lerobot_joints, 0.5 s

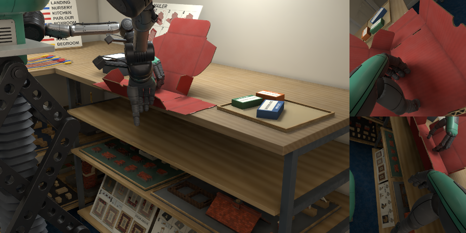R joints 7 78 -55 128 41 -26 7, 265 -187 838, 0 0 -100, 60 80 0, 96, tips 15 -12 123, 21 106 124, 4 106 125, -12 107 122, -28 104 102. L joints 33 18 -37 73 64 -70 -63, 481 51 837, 1 -1 -100, -10 99 -1, 58, tips 15 -10 124, 21 -83 126, 4 -83 125, -12 -83 122, -27 -85 110. Torso joints 360. Base. Camera -379 -1084 1205, 62 71 -32, 75 -66 -1
{"right_j1.pos": 6.6, "right_j2.pos": 78.1, "right_j3.pos": -55.1, "right_j4.pos": 128.3, "right_j5.pos": 40.7, "right_j6.pos": -25.7, "right_j7.pos": 6.7, "right_grip.pos": 100, "right_thumb_x.pos": 14.9, "right_thumb_y.pos": -12.0, "right_thumb_z.pos": 123.1, "right_index_x.pos": 21.2, "right_index_y.pos": 105.6, "right_index_z.pos": 123.7, "right_middle_x.pos": 3.8, "right_middle_y.pos": 106.3, "right_middle_z.pos": 125.4, "right_ring_x.pos": -12.4, "right_ring_y.pos": 106.5, "right_ring_z.pos": 121.8, "right_little_x.pos": -27.7, "right_little_y.pos": 104.0, "right_little_z.pos": 102.4, "left_j1.pos": 33.2, "left_j2.pos": 18.0, "left_j3.pos": -37.4, "left_j4.pos": 72.6, "left_j5.pos": 64.4, "left_j6.pos": -70.4, "left_j7.pos": -62.7, "left_grip.pos": 60, "left_thumb_x.pos": 15.1, "left_thumb_y.pos": -10.5, "left_thumb_z.pos": 124.2, "left_index_x.pos": 21.1, "left_index_y.pos": -83.1, "left_index_z.pos": 125.8, "left_middle_x.pos": 3.8, "left_middle_y.pos": -83.1, "left_middle_z.pos": 125.5, "left_ring_x.pos": -12.1, "left_ring_y.pos": -83.2, "left_ring_z.pos": 121.7, "left_little_x.pos": -27.0, "left_little_y.pos": -85.3, "left_little_z.pos": 109.7, "t1.pos": 360.2, "forward.pos": 0.0, "left.pos": 0.0, "turn_left.pos": 0.0}

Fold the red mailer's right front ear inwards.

{"right_j1.pos": 17.4, "right_j2.pos": 73.2, "right_j3.pos": -53.7, "right_j4.pos": 122.6, "right_j5.pos": 58.0, "right_j6.pos": -33.4, "right_j7.pos": -5.5, "right_grip.pos": 100, "right_thumb_x.pos": 14.9, "right_thumb_y.pos": -12.1, "right_thumb_z.pos": 123.2, "right_index_x.pos": 21.3, "right_index_y.pos": 105.9, "right_index_z.pos": 123.6, "right_middle_x.pos": 3.8, "right_middle_y.pos": 106.8, "right_middle_z.pos": 125.3, "right_ring_x.pos": -12.3, "right_ring_y.pos": 106.5, "right_ring_z.pos": 121.9, "right_little_x.pos": -28.1, "right_little_y.pos": 104.5, "right_little_z.pos": 102.5, "left_j1.pos": 32.9, "left_j2.pos": 17.6, "left_j3.pos": -37.6, "left_j4.pos": 70.6, "left_j5.pos": 64.4, "left_j6.pos": -69.6, "left_j7.pos": -63.9, "left_grip.pos": 60, "left_thumb_x.pos": 15.3, "left_thumb_y.pos": -11.6, "left_thumb_z.pos": 125.2, "left_index_x.pos": 21.1, "left_index_y.pos": -82.1, "left_index_z.pos": 124.8, "left_middle_x.pos": 3.1, "left_middle_y.pos": -85.7, "left_middle_z.pos": 126.2, "left_ring_x.pos": -12.1, "left_ring_y.pos": -83.1, "left_ring_z.pos": 121.7, "left_little_x.pos": -27.9, "left_little_y.pos": -85.3, "left_little_z.pos": 109.4, "t1.pos": 359.7, "forward.pos": 0.1, "left.pos": 0.1, "turn_left.pos": 0.0}
